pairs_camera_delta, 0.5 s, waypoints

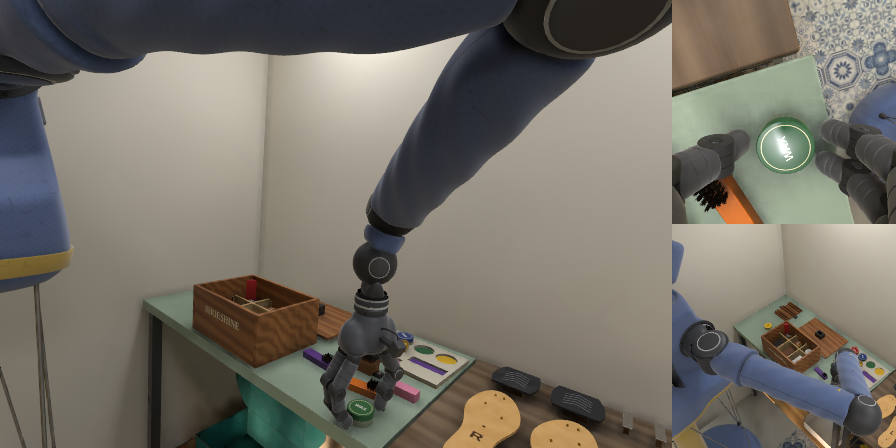R 47 328 639, -8 99 11, -87 -1 -49, 58, tips 0 -40 176, 15 40 178, -15 39 178. Base. Camera 421, 7 -99 -11

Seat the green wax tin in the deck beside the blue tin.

position x=+0 y=+0 z=+0 grip=-31 thumb thumb_x=+0 thumb_y=+17 thumb_z=-2 index index_x=+0 index_y=-13 index_z=-1 middle middle_x=+0 middle_y=-15 middle_z=-1 | base forward=+0 left=+0 turn_left=+0.0
